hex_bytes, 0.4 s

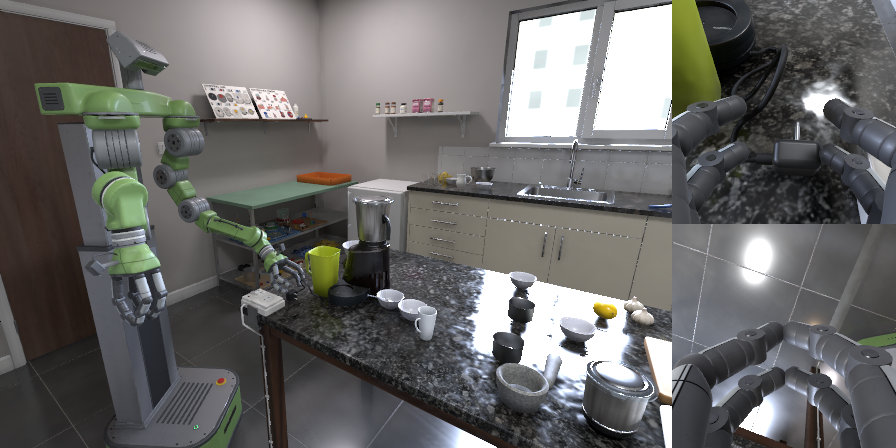R -404 374 643, 11 98 -17, -94 15 31, 0, tips 18 -6 146, 18 7 146, -18 7 146, -18 -6 146. L -167 569 1194, 65 56 -51, -62 0 -79, 52, tips 18 34 147, 18 -34 147, -18 -34 146, -18 35 147. Base. Camera 628, 0 27 96, 100 1 0

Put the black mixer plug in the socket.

800800800800800800FFF8008008008008008008008008008008008007AA82683080080080097A8008008008008008008008008008007F37FC800800800
